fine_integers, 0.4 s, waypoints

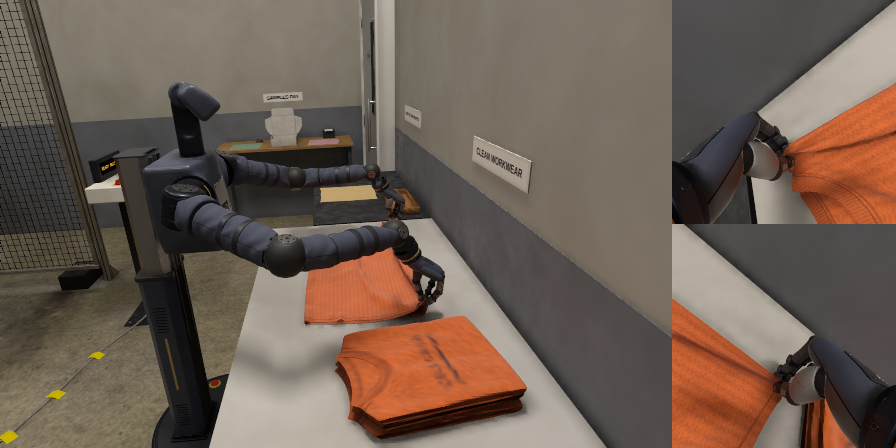R 690 -247 882, -7 0 -100, 100 0 -7, 1, tips 15 34 125, 22 50 126, 5 51 126, -12 47 122, -28 49 109. L 719 376 882, -8 0 -100, -100 0 8, 1, tips 16 -37 124, 20 -55 125, 5 -51 127, -12 -47 122, -27 -49 109. Base. Camera 415 -1249 1499, 3 93 -36, 100 -6 -5
69033,-24674,88244,-21832,-21888,807,136,1495,3424,12517,2222,4993,12559,523,5126,12629,-1232,4720,12196,-2803,4914,10925,71894,37574,88228,21801,-21889,-854,108,1605,-3709,12449,1959,-5543,12491,492,-5091,12697,-1249,-4712,12174,-2714,-4878,10932,0,0,0

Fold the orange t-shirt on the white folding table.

70978,-24708,86693,-21887,-21932,684,0,1847,6757,11008,1858,3271,11748,504,4038,12061,-1227,4758,12185,-2787,4966,10922,73149,37689,86706,21865,-21951,-734,31,1909,-6793,10994,1962,-4104,11883,500,-3903,12091,-1248,-4782,12172,-2794,-4947,10930,6,0,0
